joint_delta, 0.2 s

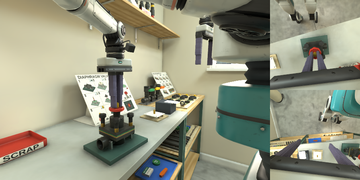R joints 132 65 -97 120 -58 107 -121, 322 -280 1149, 0 0 -100, 0 100 0, 128. L joints 107 39 -106 103 102 -82 69, 452 164 988, 0 -1 -100, -12 99 -1, 15. Torso joints 387. Base. Camera 11 480 1113, 73 -67 -13, -68 -73 0

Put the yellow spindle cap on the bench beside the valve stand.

R501501500502501500501500 L509501508500508489500493 B500500500
